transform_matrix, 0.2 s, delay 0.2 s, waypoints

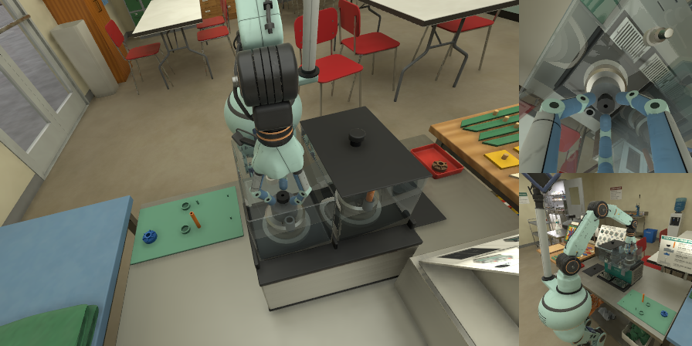R 538 -74 1015, 0 0 -100, -21 98 0, 35, tips 0 -25 146, 22 13 147, -22 13 146. Base. Camera 868 -132 1418, -71 5 -70, 21 97 -15
matrix: -0.979 -0.205 0.004 0.538 -0.205 0.979 0.000 -0.074 -0.004 -0.001 -1.000 1.015; gripper: 0.035; thumb: 0.000 -0.025 0.146; index: 0.022 0.013 0.147; middle: -0.022 0.013 0.146
base: 0.000 0.000 0.000

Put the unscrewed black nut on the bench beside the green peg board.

matrix: -0.728 0.685 0.003 0.538 0.685 0.728 -0.004 -0.074 -0.005 -0.001 -1.000 1.015; thumb: 0.000 -0.026 0.146; index: 0.023 0.013 0.147
